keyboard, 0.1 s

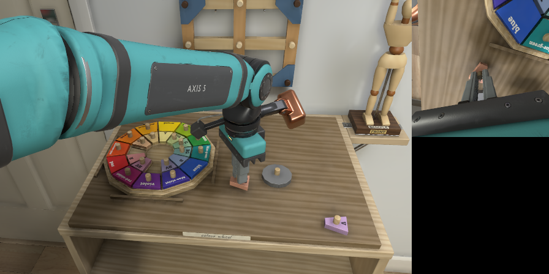R 53 492 520, 0 100 0, -39 0 92, 10. Camera 541, -2 60 80, 100 4 0

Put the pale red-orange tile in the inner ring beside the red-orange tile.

> a3 r11 w1 q2 x10
